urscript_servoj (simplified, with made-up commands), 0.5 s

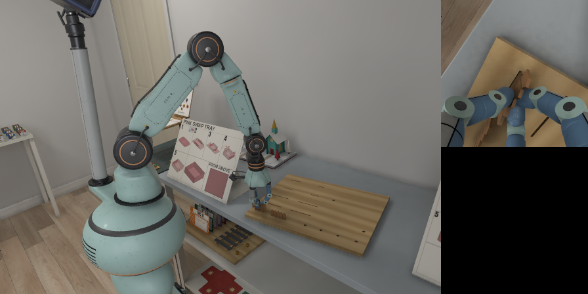R joints 30 34 125 9 16 -49, 331 -200 48, 0 0 -100, 98 18 0, 1, tips 0 -9 147, 7 5 145, -6 5 146. Torso joints 306. Base. Camera -400 -899 701, 59 72 -38, 74 -66 -10
servoj([0.5177, 0.5979, 2.1781, 0.1649, 0.2812, -0.8543])
rq_move(254)
set_thumb([0.000, -0.009, 0.147])
set_index([0.007, 0.005, 0.145])
set_middle([-0.006, 0.005, 0.146])
set_torso([0.306])
set_base([0.000, 0.000, 0.0000])

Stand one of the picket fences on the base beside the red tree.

servoj([0.5204, 0.5383, 2.1860, 0.1411, 0.3339, -0.8313])
rq_move(255)
set_thumb([0.000, 0.003, 0.140])
set_index([-0.003, -0.002, 0.138])
set_middle([0.006, -0.004, 0.138])
